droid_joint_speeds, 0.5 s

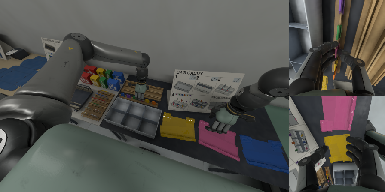R joints 123 54 -126 132 -71 8 -16, 400 -265 932, 0 0 -100, -100 0 0, 50, tips 0 -35 145, 23 33 146, 0 33 146, -23 33 146. L joints 94 26 -117 87 -70 13 -30, 516 170 807, -18 0 -98, 98 0 -18, 1, tips 0 9 145, 23 -5 146, 0 -9 147, -23 -5 146. Torso joints 708. Base. Head 17 54. Camera 125 21 1424, 55 17 -82, 29 -96 0

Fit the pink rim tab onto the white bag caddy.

[0.00, 0.00, 0.00, 0.00, 0.00, 0.00, 0.00, 0.60, 0.000, 0.000, 0.000, 0.000, 0.000, 0.000, 0.000, 0.000, 0.000, 0.000, 0.000, 0.000, 0.05, 0.02, 0.03, 0.04, -0.05, 0.03, 0.02, 1.00, 0.000, -0.005, -0.002, 0.000, 0.002, -0.002, 0.000, 0.004, -0.001, 0.000, 0.002, -0.002, 0.000, 0.000, 0.000, 0.000, 0.00, 0.00]
